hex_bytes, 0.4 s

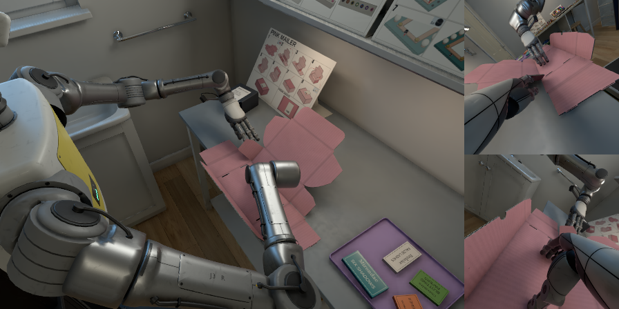R 42 819 623, 0 100 2, -41 -2 91, 93, tips 10 -3 133, 25 105 135, 5 106 135, -11 105 131. L -38 819 923, 5 100 -7, -55 8 83, 40, tips 30 -105 101, 30 -155 103, 5 -166 110, -19 -157 106. Base. Camera 1637, -5 71 70, 100 7 0

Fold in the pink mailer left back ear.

8008008008008008003F980080E80180080080080D7FD7F48008008009835BB7467FF80C8949DD8008008007DB81681C800800800800800800800800800
